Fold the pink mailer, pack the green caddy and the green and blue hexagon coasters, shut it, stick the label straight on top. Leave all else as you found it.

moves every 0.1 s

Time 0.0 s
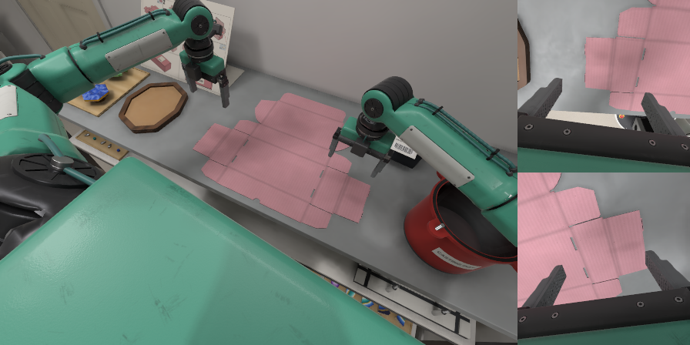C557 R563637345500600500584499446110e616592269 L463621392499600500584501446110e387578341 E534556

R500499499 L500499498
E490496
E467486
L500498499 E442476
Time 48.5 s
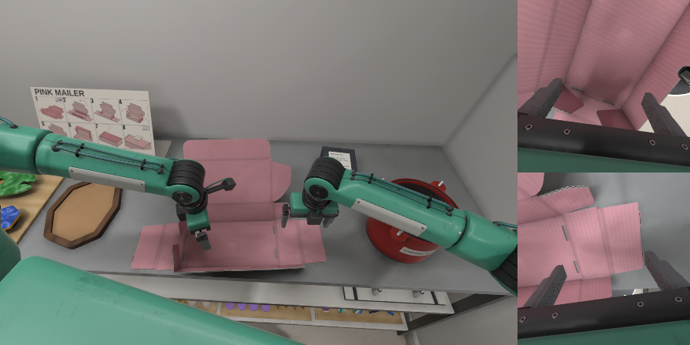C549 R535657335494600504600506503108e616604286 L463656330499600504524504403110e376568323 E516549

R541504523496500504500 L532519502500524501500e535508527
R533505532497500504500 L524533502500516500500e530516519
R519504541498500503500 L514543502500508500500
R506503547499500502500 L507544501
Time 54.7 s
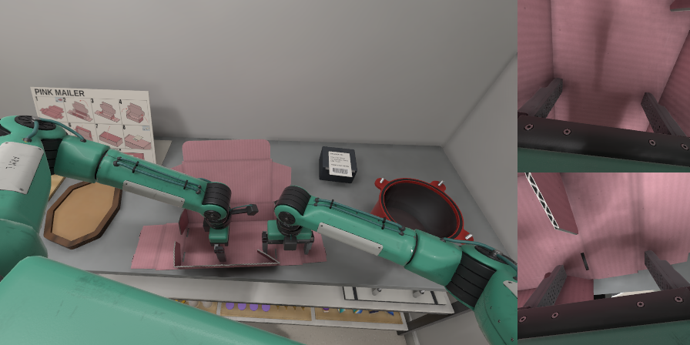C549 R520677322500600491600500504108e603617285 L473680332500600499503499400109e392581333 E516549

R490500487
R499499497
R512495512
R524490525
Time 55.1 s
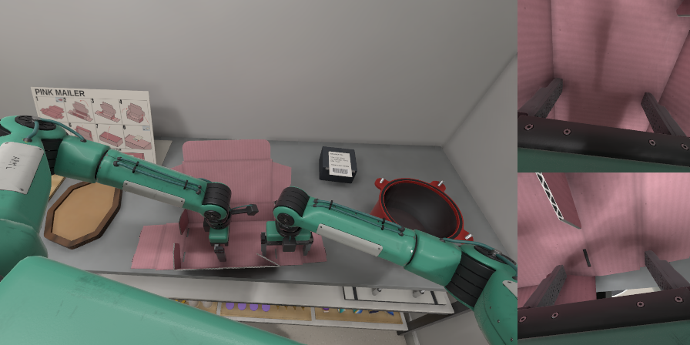C549 R521676324500600491600500504108e603617286 L473680332500600500503500400109e393581333 E516549

R529483528
R528477525500500500494
R528469519
R528466513501500500469
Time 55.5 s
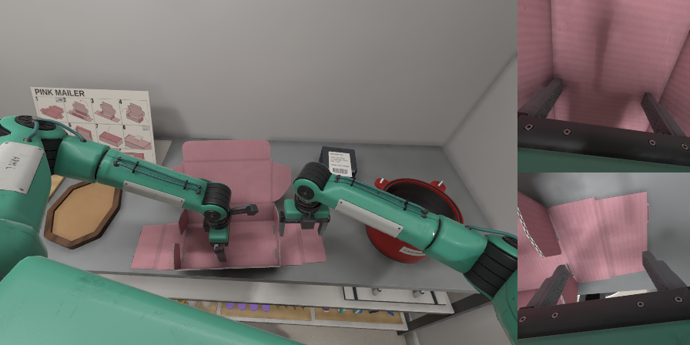C549 R533665334500600491600500503092e609610287 L473680332500600499503499400109e392581333 E516549

R527477506502500500500
R524492502503500500470
R522502499503500500500e517495491
R522505499503500500469
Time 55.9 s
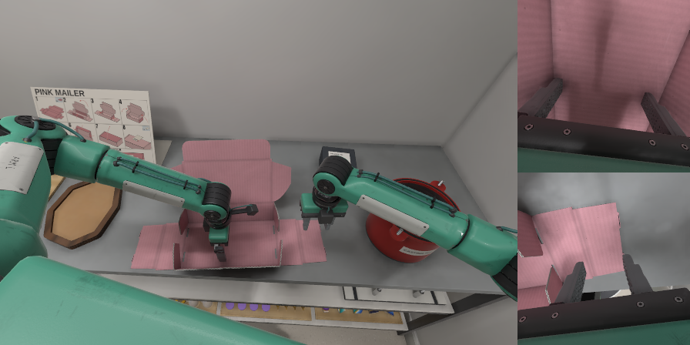C549 R543662335500600495600500503041e617606284 L473680332499600500503500400109e392581333 E516549

R524509499503500500500
R526515499503500500490
R529526499
R528534500502500500500
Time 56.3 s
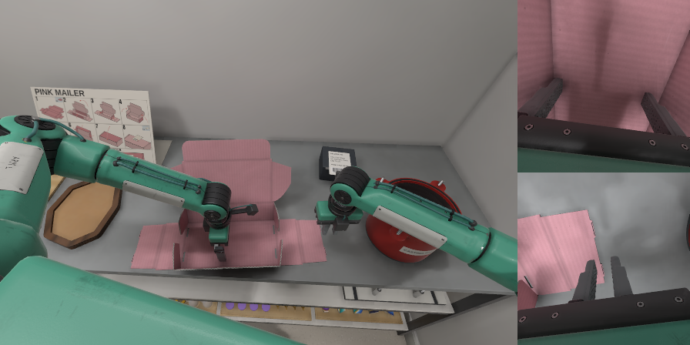C549 R554671335500600499600500504020e625607277 L473680332499600500503500400109e392581333 E516549

R518524500
R506508499
hold
hold
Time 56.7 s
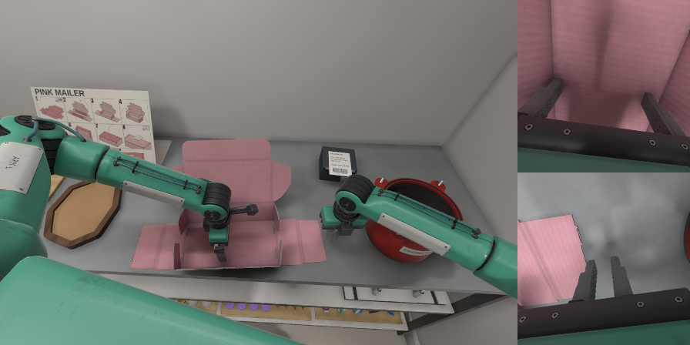C549 R557675335500600500600500504020e626608274 L473680332499600500503500400109e392581333 E516549

R500507500
R500515500
R499518499
R499516499
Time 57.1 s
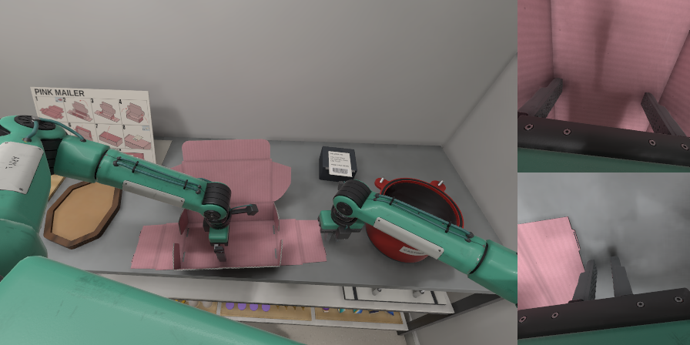C549 R557681335500600500600500504020e625610273 L473680332499600500503500400109e392581333 E516549

R499510499
hold
hold
R498503499
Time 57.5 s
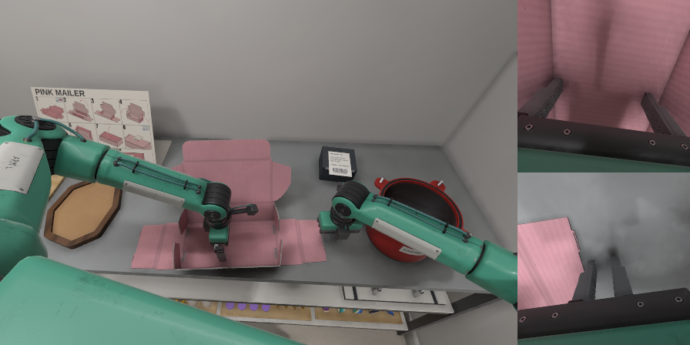C549 R557681335500600500600500504021e625611274 L473680332499600500503500400109e392581333 E516549

R497501499
R494501499e497499504
R491500499
R493496499
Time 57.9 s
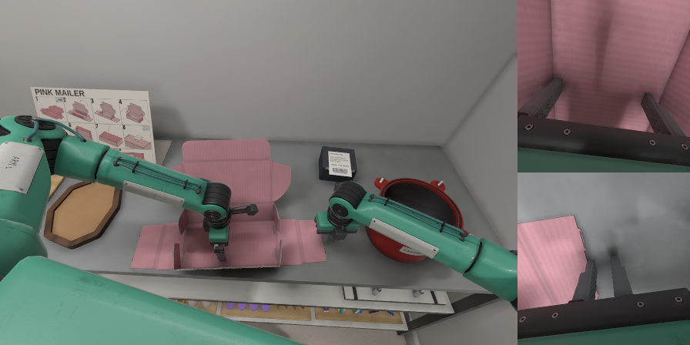C549 R555681335500600500600500504020e624611275 L473680332499600500503500400109e392581333 E516549

R497491500
R496483500500500503500
R493478500500500506500
R488477500500500510500
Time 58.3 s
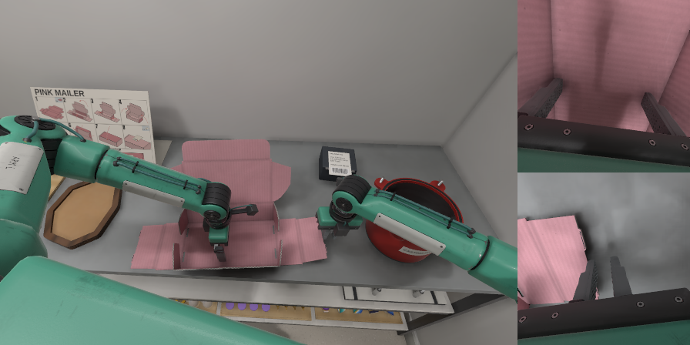C549 R553674335495600499600505504019e625609275 L472680332499600500503500400109e392581333 E516549

R483479500500500514500
R477486500500501516500
R473495500500501516500
R471505499500500511500
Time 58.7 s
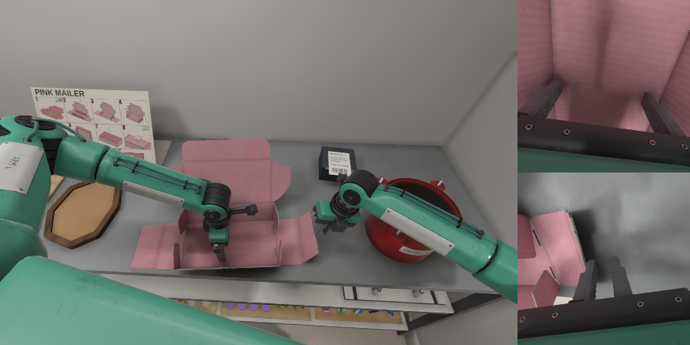C549 R544670335475597499597525503020e626611272 L472680332499600500503500400109e392581333 E516549

R476513499
R484518499500500500500
R492519499500500498500
R493511499500500499500
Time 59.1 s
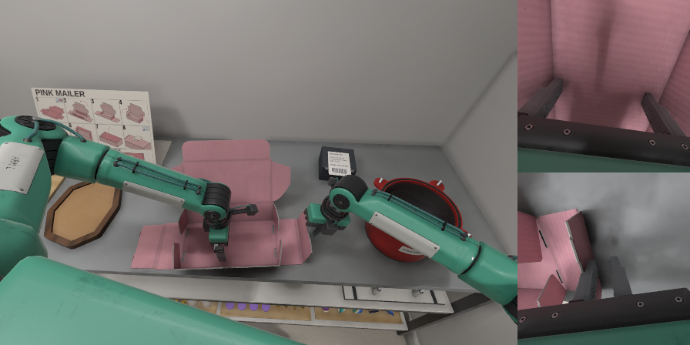C549 R540674336475597499597525503020e622614274 L472680333499600500503500400109e392581334 E516549

R490503498499500501505
R487496498499500502500e497500504
R483489498500500503510e497498506
R484482498500500503500
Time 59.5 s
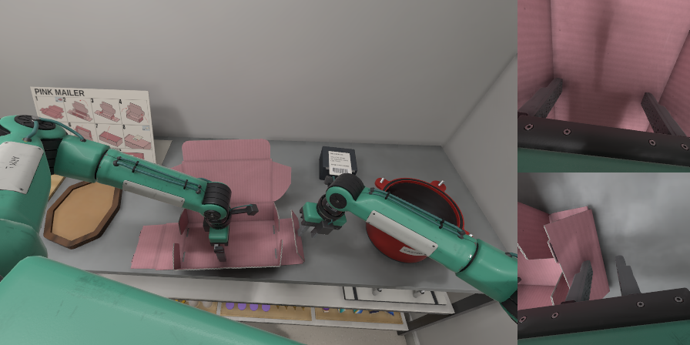C549 R535670334472596499596528503033e621614274 L473680332499600499503499400109e392581333 E516549

R483480499500500502511
R480482499
R476485499500500500510
R474489499
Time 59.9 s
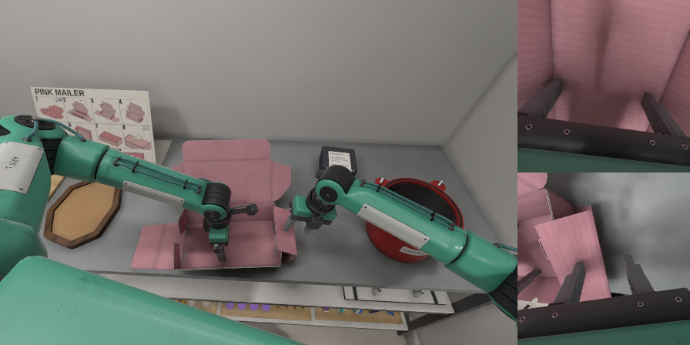C549 R525663334471596499596529503053e615613280 L473680332499600500503500400109e392581333 E516549

R474493499500500500507
R475497499
R478498499
R487499499
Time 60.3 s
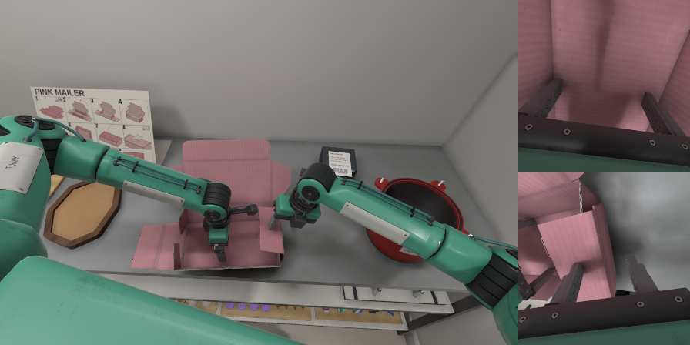C549 R516662334471596499596529503060e610614283 L473680332500600500503500400109e392581333 E516549

L499508498
L498492498
L495472497505499500494e490486497
L490457496504499500500e482477494
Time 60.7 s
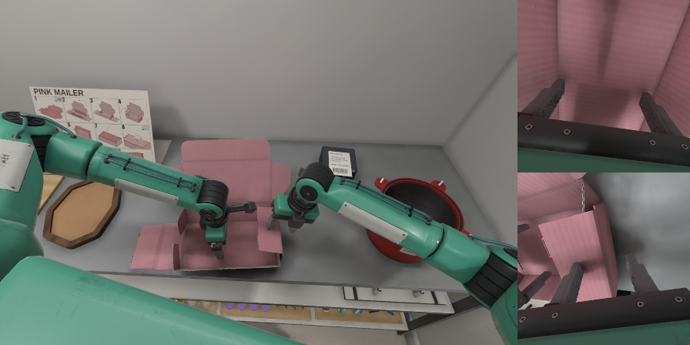C549 R516662333471596498596529503060e609614283 L471672330500600503504503400103e390578331 E516549

L484455495502499500496e477474490
L476461495
L469468496501500500497
L461482497
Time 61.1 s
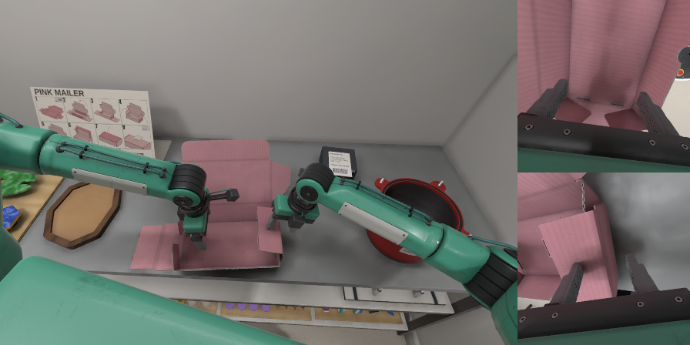C549 R516662333471596499596529503060e609614283 L460657329500600504504504400096e377568324 E516549

L455494498500500501500
R500501499 L452500498
L456501497
L473501498
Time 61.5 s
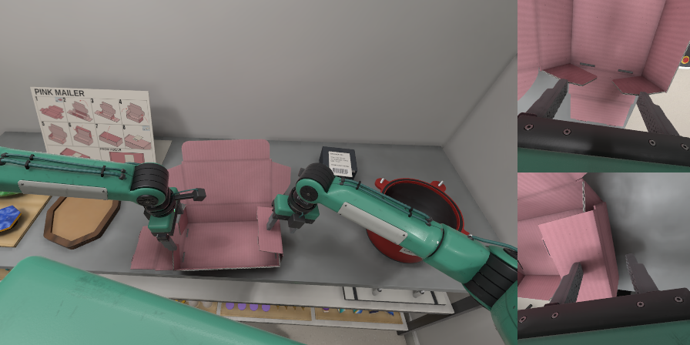C549 R516662334471596499596529503060e610614283 L441657328500600504505504400096e361565307 E516549

L491500499500500500497
hold
hold
L501500499
hold
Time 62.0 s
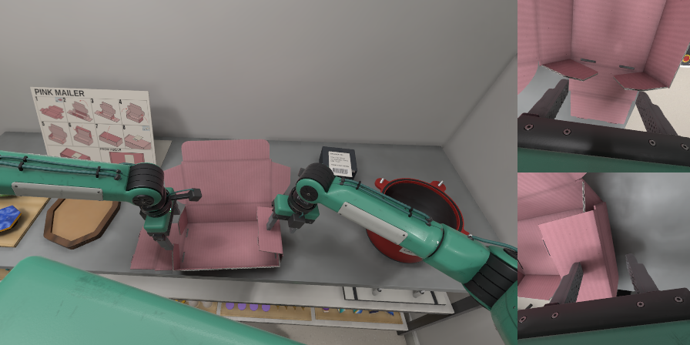C549 R516662334470596498595530503060e610614283 L440657328500600504504504400093e359564305 E516549

hold
hold
L502505500500500500515
L502511501501501501500
L501513501
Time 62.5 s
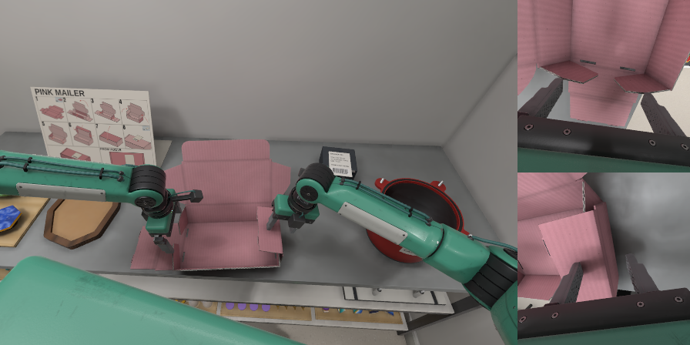C549 R516662334471596498595530503060e610614283 L441660329499600504504504400108e361565306 E516549

L501510500501500500490e504501506
L500507498
L500507498501500500491
L500507497
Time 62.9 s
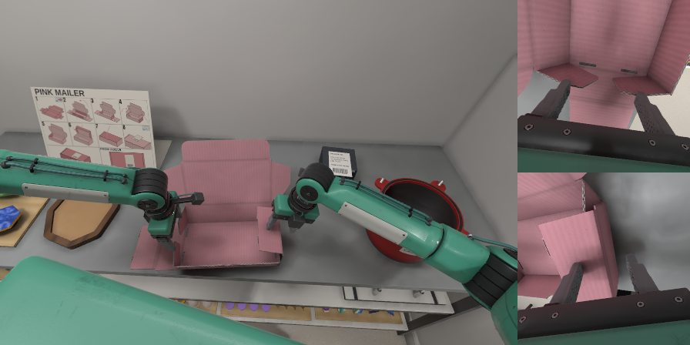C549 R516662334470596499595530503060e609614283 L441662329500600504504504400088e361565307 E516549

L500506497501500500491
L500507497
L500506498501499500492
L500507497
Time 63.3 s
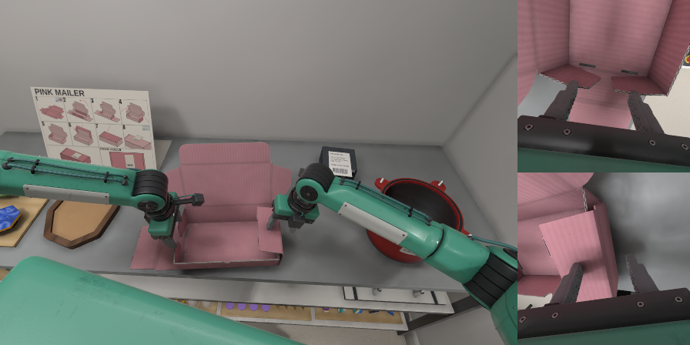C549 R516662334471596499596529503060e609614283 L441663329500600505504505400069e361566307 E516549

L500507497500500500485
L500509497
L500507499
L499507498499499501493
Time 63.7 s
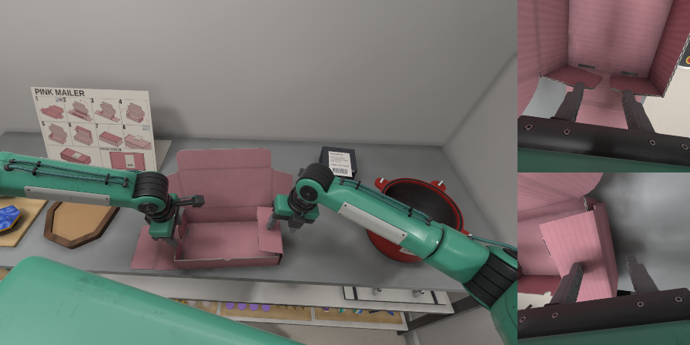C549 R516662334471596499596529503060e609614284 L441664329500600505504505400053e362566308 E516549

L499507498
hold
L500506499
L500506499500500500493
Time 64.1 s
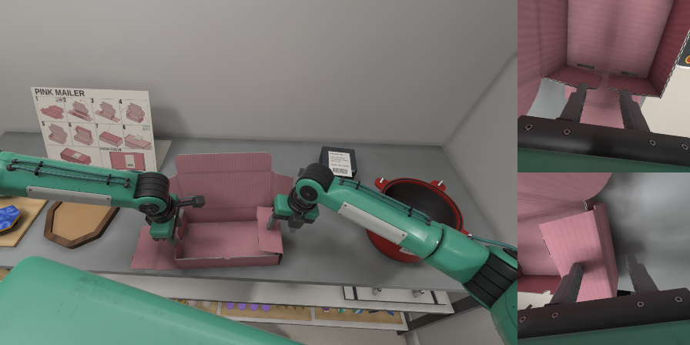C549 R516662334471596499596529503060e609614284 L441664329499600504504504400038e362566308 E516549

hold
hold
hold
L499504500500500500507
L499503500
